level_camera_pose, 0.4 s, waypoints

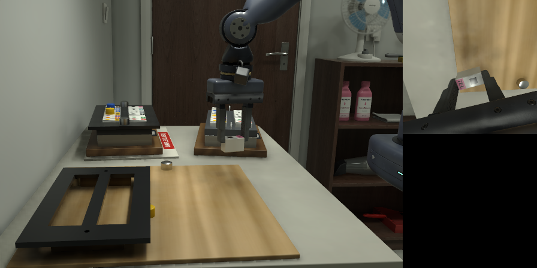R 73 208 861, 0 100 0, -94 0 -34, 44. Base. Camera 308, 1 23 97, 100 -2 0
R518552465500600500406500466044 B500500500

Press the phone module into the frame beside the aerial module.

R521539486500600500404500473034
